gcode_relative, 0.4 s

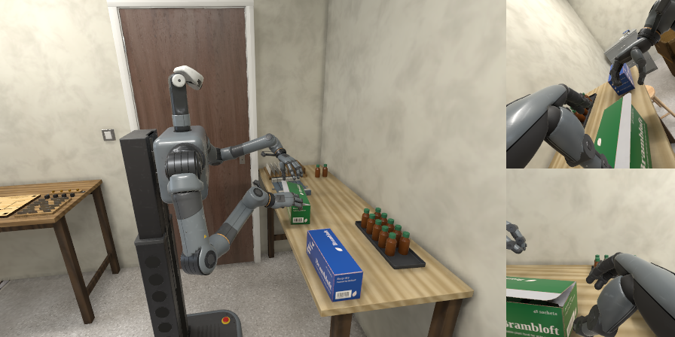R 488 30 993, 43 56 -71, 90 -30 31, 58, tips 17 10 124, 27 84 125, 6 84 125, -16 85 121. L 542 233 1047, 14 -34 -93, -34 86 -37, 95, tips 17 10 123, 29 -101 125, 6 -103 125, -18 -103 121. Base. Camera 188 -1018 1535, 12 94 -32, 99 -14 -3

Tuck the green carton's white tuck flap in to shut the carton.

T1 G91 G1 X0.0 Y0.0 Z0.0 A0.0 B0.0 C0.0 S57.7
T2 G91 G1 X-5.3 Y2.3 Z-47.1 A0.0 B0.0 C0.0 S95.0
